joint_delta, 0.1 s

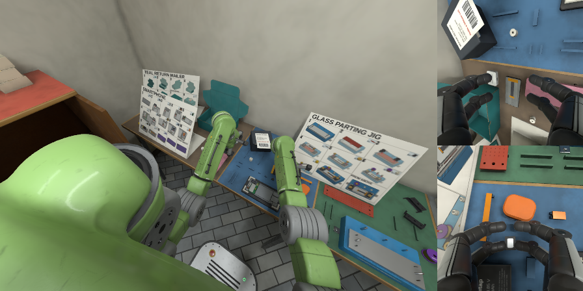R joints -25 24 42 27 103 129 -31, 586 -98 13, 5 -52 -85, -100 -9 0, 10, tips 18 -13 130, 18 14 131, -18 15 131, -18 -15 131. L joints 8 -20 71 73 45 -121 35, 556 248 114, 44 0 -90, -90 0 -44, 59, tips 18 37 138, 18 -37 138, -18 -38 138, -18 38 138. Torso joints 705. Base. Camera 99 43 696, 54 35 -76, 54 -84 0

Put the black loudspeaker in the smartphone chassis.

R500500500500500500500496t500501499i500496498m500495497r500505498 L500500500500500500500501t500500500i500500499m500500500r500500500 B500500500
